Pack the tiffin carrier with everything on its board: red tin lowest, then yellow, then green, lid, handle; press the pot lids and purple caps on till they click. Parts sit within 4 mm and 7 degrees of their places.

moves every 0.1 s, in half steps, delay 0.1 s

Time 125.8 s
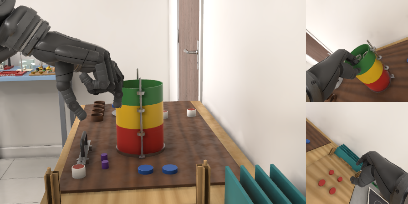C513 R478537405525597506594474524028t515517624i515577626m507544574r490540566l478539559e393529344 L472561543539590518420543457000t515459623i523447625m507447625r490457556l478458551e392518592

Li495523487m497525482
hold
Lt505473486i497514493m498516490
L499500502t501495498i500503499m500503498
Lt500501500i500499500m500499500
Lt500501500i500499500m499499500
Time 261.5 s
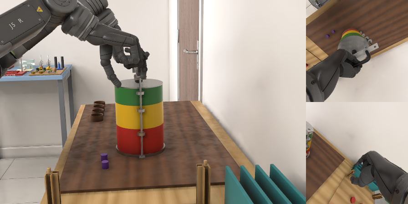C513 R487537468525597507593474525028t515517624i515577626m507544574r490540566l478539559e403528406 L494535551592531525530405506000t517453622i527450625m505461621r490457556l478458551e423498604

hold
Lt502480490
Lt501482491i492512494
L499498502500502500500t501484493i493511495m500502499
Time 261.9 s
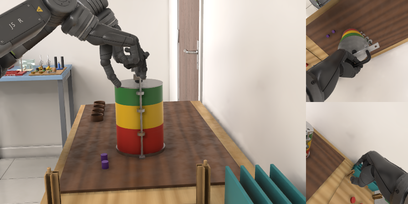C513 R487537468525597507593474525028t515517624i515577626m507544574r490540566l478539559e403528406 L494535551592531525530405506000t517452622i525449626m505461621r490457556l478458551e423498604

L499498502498502499500t501486493m500501499
L497498501496502500500t502488494
L496498503494502499500t502489495i495512495
L496500503494502499500t502491496
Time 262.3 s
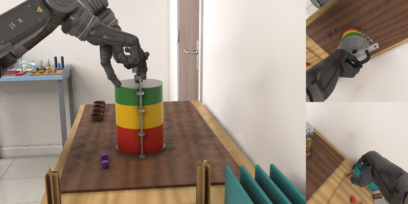C513 R487537468525597507593474525028t515517624i515577626m507544574r490540566l478539559e403528406 L494535550592531523530405508000t516451621i525449625m505461620r490457556l478458551e423499605

L499500502494504499500i495511495m500500501
hold
L499498502496502498500t503492497
hold
